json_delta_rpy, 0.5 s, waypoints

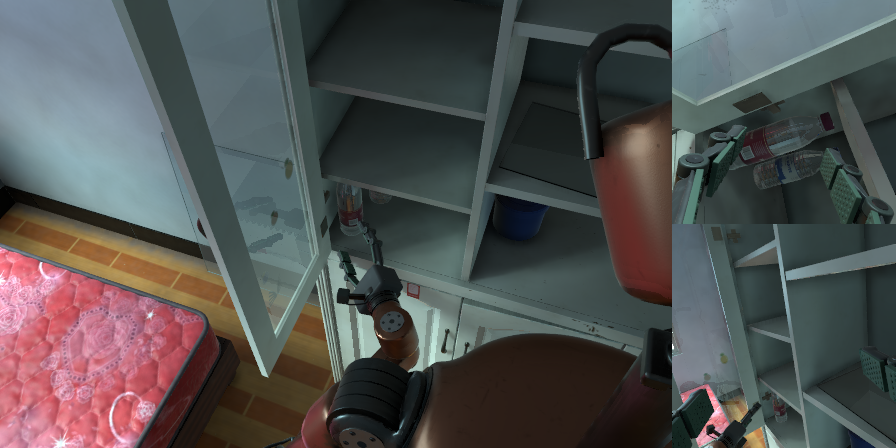R 362 -86 1579, 53 85 -7, 85 -52 11, 138. L 473 467 1148, 77 62 -16, 48 -40 78, 79. Camera -264 126 2228, 56 29 -78, 37 -92 -8

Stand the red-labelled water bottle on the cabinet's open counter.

{"right": {"position": {"x": -0.2, "y": -0.2, "z": 0.1}, "rotation": {"roll": 0.1, "pitch": 0.0, "yaw": 0.1}}, "left": {"position": {"x": 98.6, "y": -16.1, "z": -34.3}, "rotation": {"roll": 35.6, "pitch": 28.4, "yaw": 20.4}}}
